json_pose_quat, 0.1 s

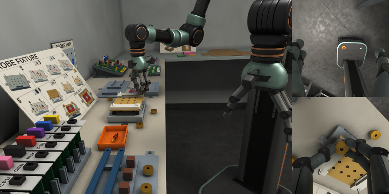R 468 -308 79, 0 0 -100, 4 100 0, 15, tips 0 -16 145, 12 16 146, -12 16 146. L 484 182 114, 0 0 -100, 0 -100 0, 126, tips 0 75 145, 12 -74 147, -12 -74 147. Base. Camera 941 364 348, -56 -75 -35, -79 61 -5
{"right": {"position": [0.468, -0.308, 0.079], "rotation": [0.002, -0.021, -1.000, -0.001], "gripper": 0.015, "thumb": [0.000, -0.016, 0.145], "index": [0.012, 0.016, 0.146], "middle": [-0.012, 0.016, 0.146]}, "left": {"position": [0.484, 0.182, 0.114], "rotation": [0.000, -1.000, 0.000, 0.001], "gripper": 0.126, "thumb": [0.000, 0.075, 0.145], "index": [0.012, -0.074, 0.147], "middle": [-0.012, -0.074, 0.147]}, "base": [0.000, 0.000, 0.000]}

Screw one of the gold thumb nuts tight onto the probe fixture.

{"right": {"position": [0.468, -0.308, 0.080], "rotation": [0.002, -0.266, -0.964, -0.001], "gripper": 0.000, "thumb": [0.000, 0.006, 0.135], "index": [0.012, 0.000, 0.140], "middle": [-0.012, 0.000, 0.140]}, "left": {"rotation": [0.000, -1.000, 0.000, 0.000]}}
